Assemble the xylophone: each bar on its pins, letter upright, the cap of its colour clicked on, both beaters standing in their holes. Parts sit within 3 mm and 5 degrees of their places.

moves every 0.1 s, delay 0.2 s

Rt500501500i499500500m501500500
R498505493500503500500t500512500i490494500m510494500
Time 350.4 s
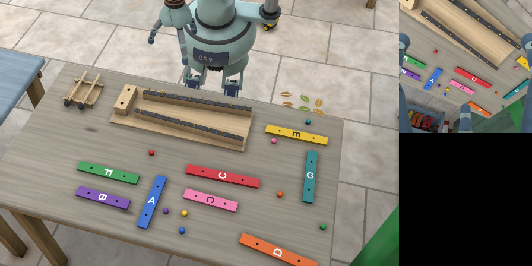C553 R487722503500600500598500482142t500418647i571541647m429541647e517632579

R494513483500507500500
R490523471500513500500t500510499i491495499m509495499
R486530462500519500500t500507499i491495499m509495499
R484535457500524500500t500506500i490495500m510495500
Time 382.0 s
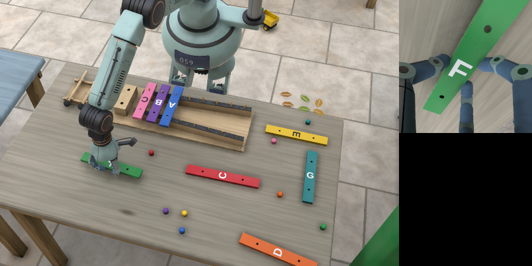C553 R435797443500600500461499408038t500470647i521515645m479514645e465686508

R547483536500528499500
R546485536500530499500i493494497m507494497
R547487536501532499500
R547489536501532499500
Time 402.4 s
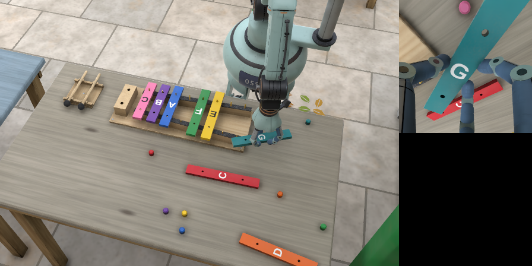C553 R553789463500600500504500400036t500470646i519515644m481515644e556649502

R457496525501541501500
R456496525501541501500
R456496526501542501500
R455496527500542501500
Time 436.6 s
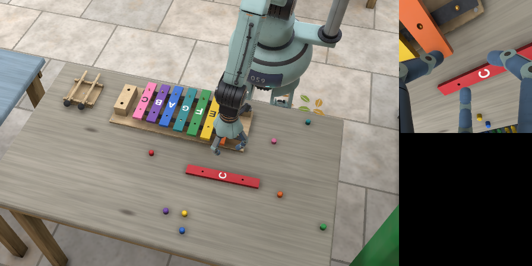C553 R526789446500600501508501400064t500460646i534520646m465520646e546660497

R496502472499519500500
R498501486499510500500
R499500496
R500500500
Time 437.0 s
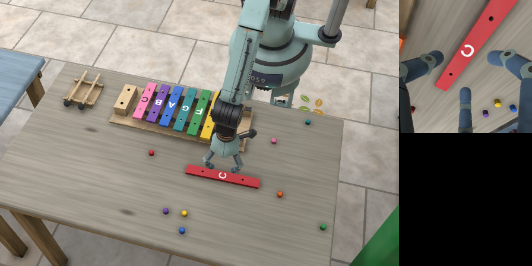C553 R524789434500600501478501402064t500460646i534520646m465520646e545666492

hold
R500502500
R500513499
R500524498
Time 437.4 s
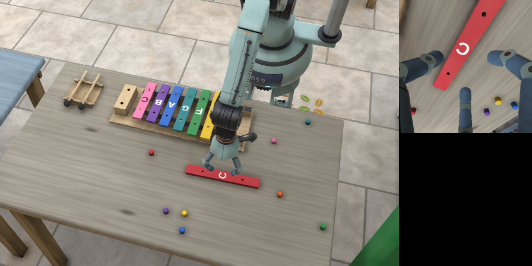C553 R524790434500600500477500403064t500460646i534520646m465520646e545666492

R500533498500499500500
R500536498t500506500i495497500m505497500
R500529499t500512500i490494500m510494500
R500520500t500512500i490494500m510494500
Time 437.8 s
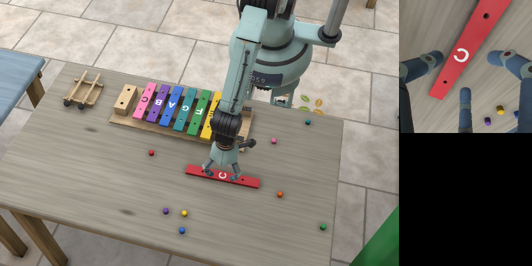C553 R524802433500600500478501402062t500461646i534519646m466520646e543675486

R500510501t500512500i490494500m510494500
R500504500t500502499i499499499m501500499
Rt500505498i496496498m503497498
Rt500509496i492493496m507493496
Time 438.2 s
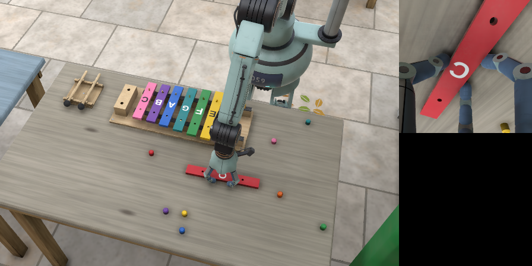C553 R524808433500600500478500402044t500470648i525516647m475516647e543678484

Rt500510496i491492496m508492496
Rt500512497i492491497m508492497
R500499500t500511497i495492498
R500488501499499500500i496492498m505492498
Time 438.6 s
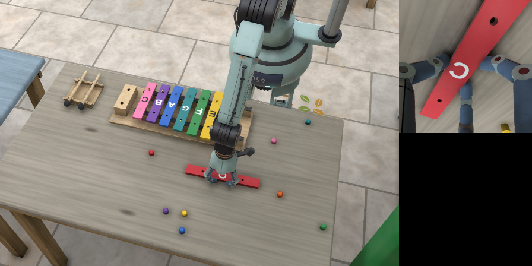C553 R524808433500600500478500402039t500469646i521515645m478514645e543678484

R502475505499496500500t500512496m503492498
R508467521500486500500i497491497
R514467536500475500500
R516472542500467500500i498491498m502492498
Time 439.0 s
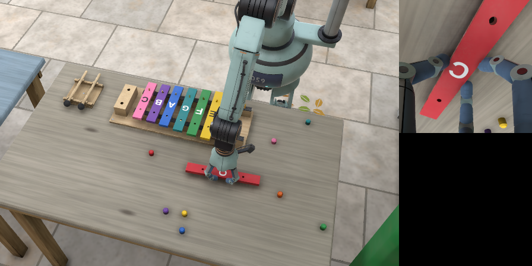C553 R525801435500600499483500401038t500469647i521514645m479514645e544670489

R517477543501462500500
R516483542501461500500
R516488540501461500500i499491498m501491498
R515491539501461500500
